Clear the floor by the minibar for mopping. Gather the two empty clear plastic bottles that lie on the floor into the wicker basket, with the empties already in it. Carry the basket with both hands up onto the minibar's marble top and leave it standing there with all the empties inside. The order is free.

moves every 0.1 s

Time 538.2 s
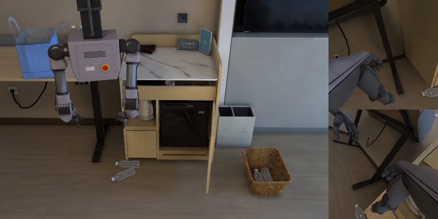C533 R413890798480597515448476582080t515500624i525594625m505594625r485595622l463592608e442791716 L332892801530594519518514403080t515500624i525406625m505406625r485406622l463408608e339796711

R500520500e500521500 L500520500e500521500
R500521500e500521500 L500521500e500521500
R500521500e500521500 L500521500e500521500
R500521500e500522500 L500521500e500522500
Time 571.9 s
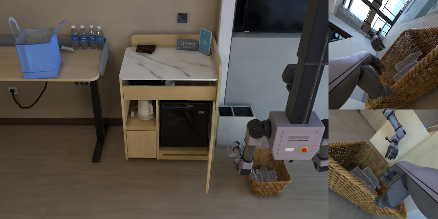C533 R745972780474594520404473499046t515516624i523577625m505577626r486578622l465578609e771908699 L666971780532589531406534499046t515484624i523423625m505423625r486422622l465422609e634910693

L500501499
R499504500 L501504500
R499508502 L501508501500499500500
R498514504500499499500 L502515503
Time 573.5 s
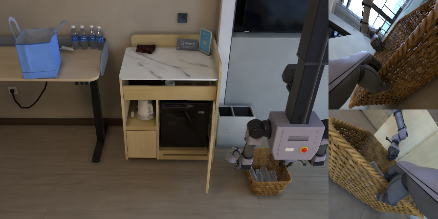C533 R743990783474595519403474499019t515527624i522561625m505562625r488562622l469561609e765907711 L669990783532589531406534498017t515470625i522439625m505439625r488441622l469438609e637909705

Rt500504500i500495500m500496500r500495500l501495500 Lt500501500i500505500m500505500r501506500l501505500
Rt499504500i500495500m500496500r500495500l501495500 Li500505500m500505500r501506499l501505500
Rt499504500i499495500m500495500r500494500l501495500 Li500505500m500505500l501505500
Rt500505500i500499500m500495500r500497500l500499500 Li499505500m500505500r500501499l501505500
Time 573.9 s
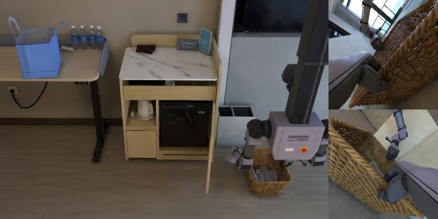C533 R742990783474595519403474498010t515532624i521556626m505557625r488556622l470556610e765907711 L669990783532589531406534498011t515471625i521445626m505445625r489447622l470445610e637909705

Rt500505500m500495500r500500499l500501500 Lt500491498i500504499m500502499r500502499
Rt500505500m500500499 Lt502475492i499511495m500505497r500503499
Rt501513496i499490497m500496498r500497499l500498499 Lt504462483i499517491m500508495r500505498l501504499
Rt503526488i498481492m500491495r500495498 Lt505460480i499518491m500510495r500506497l501505498
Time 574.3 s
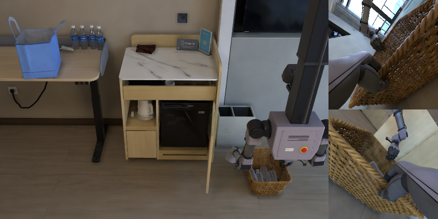C533 R742990783474595519403474498005t515536625i521556626m505556625r488557622l470557610e765907711 L669990783532589531406534498004t514467624i521449624m505448624r489447622l470446610e637909705

Rt506536480i498476489m500487494r501493497l500497499 L501500500l501506498
R501499500 L501499500l501506498
R501495500t506536481i498477489m500488494l500498500 L501494500t506462481l500505498
R501487500l500498500 L501487501
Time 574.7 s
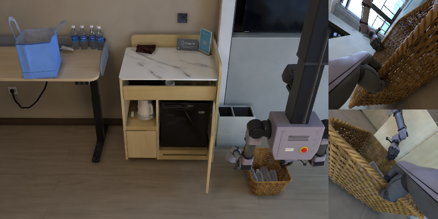C533 R742989783474595519403474498003t514537624i521554626m505555625r489555621l470556609e765907711 L670989783532590531406534499003t514467624i521449624m505448625r489447622l470446610e637909704

R501475500t506536480l500498500 L500475502
R500464501 L499463502l500504499
R499456502l500497499 L499455503
R499450504 L499449505
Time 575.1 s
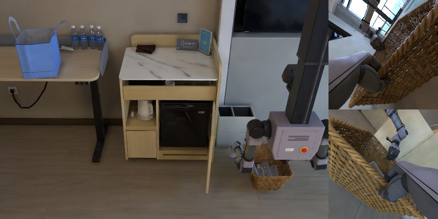C533 R742973783475595519403474498003t514537624i521554626m505555625r489555621l470555609e767908703 L669973784531590531406534499003t514466624i521449625m505448625r489447622l470445610e637910697

R500447505501501500500 L499447507500500499500
R500447506 L499447508
R499446507500501500500m500488494r500495498l499498500 L498446510
R499448507499502501500l499498500 L498448510500500499500
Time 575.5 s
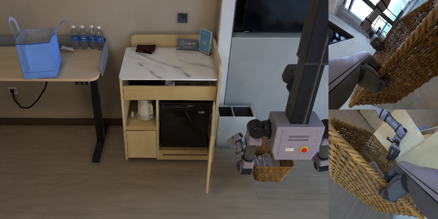C533 R742951785475595520403475499003t514537624i521554626m505555625r489555621l470555609e770908699 L669951787532590531406534499003t514466624i521449625m505448625r489447622l470445610e636910695

R499448507i498476488l499498499 L498448511500501499500
R499447508l499497499 L498447512
R499447509500501500500l499497499 L499447513
R499447509500502500500l499498500 L498446513500501500500
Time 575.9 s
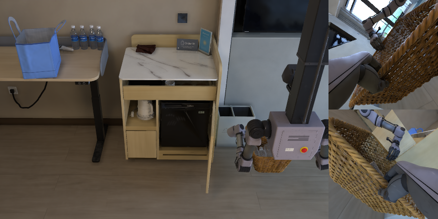C533 R741929788476595520403475501003t514537624i521554626m505554625r489555621l470555609e774907702 L668929791532590530406534501003t514466624i521449625m505448625r489447622l470445610e634910700

R499448509l499498500 L498447513
R498448509500502501500l499498499 L498447513500501499500
R499447509l499497499 L498447513
R499448509500502500500l499498499 L498447513499501499500
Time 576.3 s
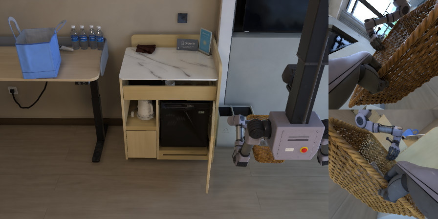C533 R741907791476595521403475503003t514537624i521554626m505555625r489555621l470555609e779903710 L668907795533590530406534503003t514466624i521449625m505448625r489447622l470445610e631907712

R499447509r500496499l498499500 L498447513
R498446509l498499500 L498446514500500499500t507462481r501507497l500505498
R499447509500502501500r500495498l498499500 L498447513500500499500
R499448508l498498499 L498447512500501499500
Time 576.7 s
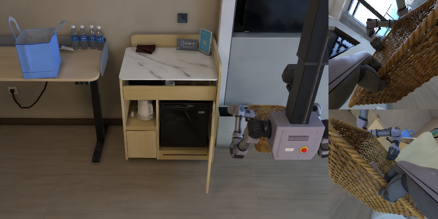C533 R740885794476595521403474505003t514537624i521554626m505555625r489555622l470556609e782898723 L667885800533590529406534505003t515466624i521449625m505448625r489447622l470445609e628902727

R499451506t507536480l498498499 L499449510l500504499
R499454505500501500500l498498500 L499453509
R499466505l498500500 L499465507
R500476503l498499500 L499476505500500499500
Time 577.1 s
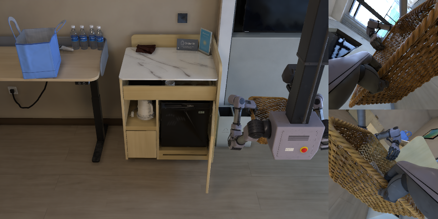C533 R739868796476595521403475506003t515537624i521554626m505554625r489555622l470556609e784890735 L667869803534590528406534506003t515466624i521449625m505448625r489447622l470445610e625893740

R500488501l498498500 L499488502
Rl498499500
Rm500487493l498498500
Rl498498499
